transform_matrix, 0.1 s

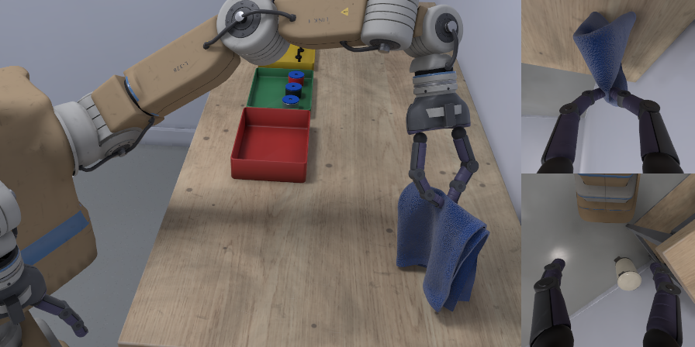R 283 22 968, 0 0 -100, 0 100 0, 126, tips 0 -74 146, 0 74 147. L 489 584 1075, 46 -22 -86, 44 90 1, 3, tips 0 10 145, 0 -10 146. Camera 851 -51 1603, -63 51 -58, 63 78 0
right matrix: -1.000 0.000 -0.003 0.283 0.000 1.000 -0.003 0.022 0.003 -0.003 -1.000 0.968; gripper: 0.126; thumb: 0.000 -0.074 0.146; index: 0.000 0.074 0.147
left matrix: -0.774 0.439 0.457 0.489 0.382 0.899 -0.216 0.584 -0.506 0.007 -0.863 1.075; gripper: 0.003; thumb: 0.000 0.010 0.145; index: 0.000 -0.010 0.146

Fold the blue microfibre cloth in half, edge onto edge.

right matrix: -1.000 0.000 -0.001 0.283 0.000 1.000 -0.002 0.022 0.001 -0.002 -1.000 0.968
left matrix: -0.769 0.447 0.457 0.471 0.398 0.894 -0.205 0.553 -0.500 0.024 -0.865 1.067; gripper: 0.000; thumb: 0.000 -0.020 0.126; index: 0.000 0.033 0.114
